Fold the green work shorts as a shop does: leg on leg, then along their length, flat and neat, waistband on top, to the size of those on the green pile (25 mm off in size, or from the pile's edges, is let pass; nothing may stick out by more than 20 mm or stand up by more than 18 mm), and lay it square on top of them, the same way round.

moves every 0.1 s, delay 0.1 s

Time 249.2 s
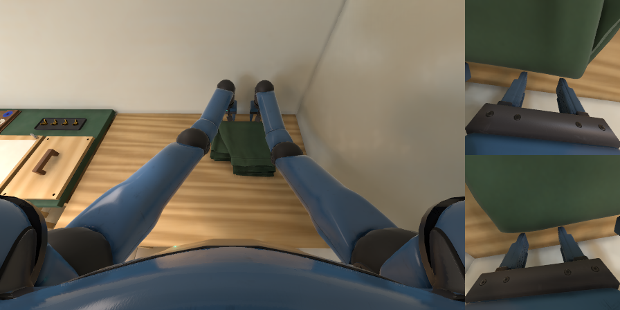C557 R533663414500597523400500503056e543609322 L493663415500597523400500503055e470596326 E500557

R499501496 L500500496499500500500
R499500494499500500500 L500500493498500500500
R499500492498500500500 L500500492498500500500
R500500492498500500500 L500500493498500500500
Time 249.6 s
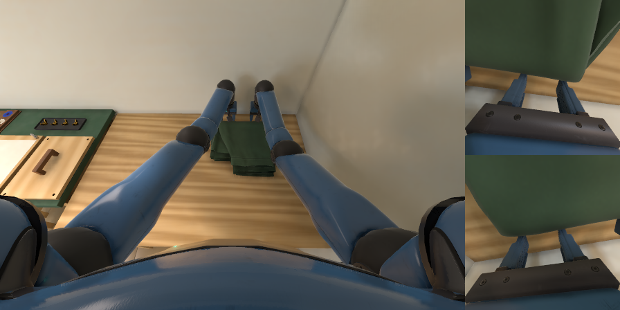C557 R533664413501598520400500503056e543610321 L493663413500598520400500503055e470599325 E500557

R500500493498500500500 L500501493
R500500495 L500500494499500500500
R500500496499500500500 L500500496498500500500
hold
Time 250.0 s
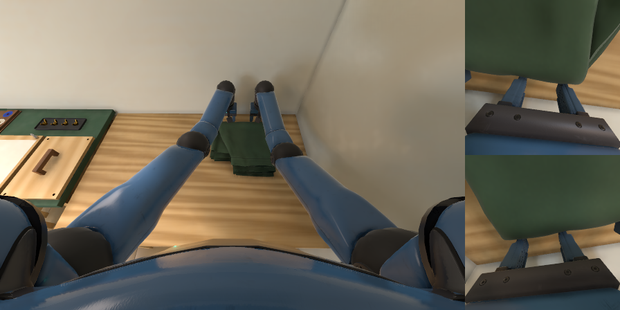C557 R533664410501598518400500503056e543611321 L493664411500598518400500503055e469602324 E500557

hold
R500500500
hold
hold
